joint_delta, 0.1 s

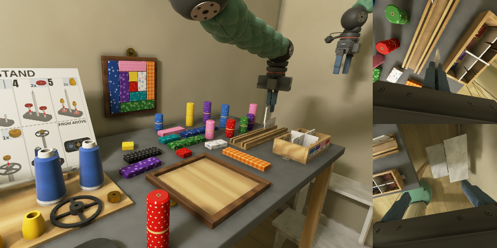R joints -40 126 2 127 89 -40 51, 545 -456 288, 0 0 -100, 0 -100 0, 110. L joints 65 22 -94 102 64 -82 10, 641 -81 144, 0 -1 -100, -96 -29 0, 3. Torso joints 912. Base. Camera 232 692 317, 72 -63 -29, -65 -76 5

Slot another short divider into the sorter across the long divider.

L484502511514485485602497 B500500500
